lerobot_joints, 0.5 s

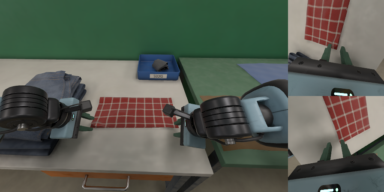R joints 128 43 -97 135 -117 77 13, 455 -119 865, 44 15 -88, 89 -15 42, 30. L joints 117 61 -84 133 -113 73 -16, 476 200 867, 43 -21 -88, -90 -2 -43, 29. Torso joints 323. Base. Head 0 42. Camera 224 0 1230, 74 0 -67, 0 -100 0
{"right_j1.pos": 128.2, "right_j2.pos": 43.1, "right_j3.pos": -97.4, "right_j4.pos": 134.9, "right_j5.pos": -117.0, "right_j6.pos": 77.1, "right_j7.pos": 12.8, "right_grip.pos": 27, "left_j1.pos": 116.6, "left_j2.pos": 60.6, "left_j3.pos": -84.2, "left_j4.pos": 133.3, "left_j5.pos": -112.9, "left_j6.pos": 73.1, "left_j7.pos": -16.5, "left_grip.pos": 27, "t1.pos": 322.7, "forward.pos": 0.0, "left.pos": 0.0, "turn_left.pos": 0.0, "pan.pos": 0.0, "tilt.pos": 42.0}

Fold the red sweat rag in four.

{"right_j1.pos": 133.2, "right_j2.pos": 42.6, "right_j3.pos": -91.7, "right_j4.pos": 127.7, "right_j5.pos": -96.7, "right_j6.pos": 80.0, "right_j7.pos": 1.8, "right_grip.pos": 39, "left_j1.pos": 124.5, "left_j2.pos": 56.7, "left_j3.pos": -82.0, "left_j4.pos": 125.8, "left_j5.pos": -95.1, "left_j6.pos": 82.0, "left_j7.pos": -23.1, "left_grip.pos": 39, "t1.pos": 322.9, "forward.pos": 0.0, "left.pos": -0.1, "turn_left.pos": 0.0, "pan.pos": -0.1, "tilt.pos": 42.0}
